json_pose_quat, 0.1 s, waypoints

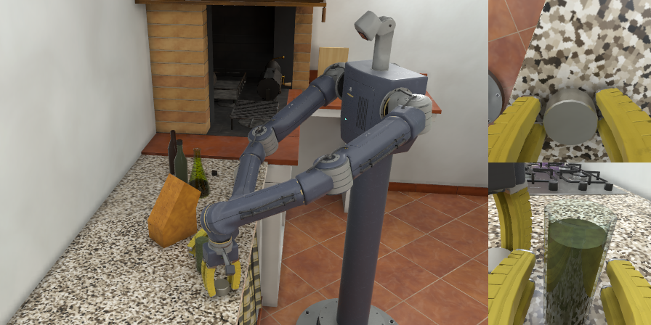R 803 282 57, 75 63 -21, 64 -77 0, 64. L 779 395 15, -1 -1 -100, 100 6 -1, 50. Camera 1109 1441 932, -32 -85 -42, -93 36 0
{"right": {"position": [0.803, 0.282, 0.057], "rotation": [0.215, -0.732, -0.264, -0.590], "gripper": 0.064}, "left": {"position": [0.779, 0.395, 0.015], "rotation": [0.001, 0.686, 0.727, -0.005], "gripper": 0.050}}

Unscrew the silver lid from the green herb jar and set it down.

{"right": {"position": [0.803, 0.281, 0.057], "rotation": [0.218, -0.731, -0.266, -0.590], "gripper": 0.082}, "left": {"rotation": [0.003, 0.686, 0.728, 0.000], "gripper": 0.068}}
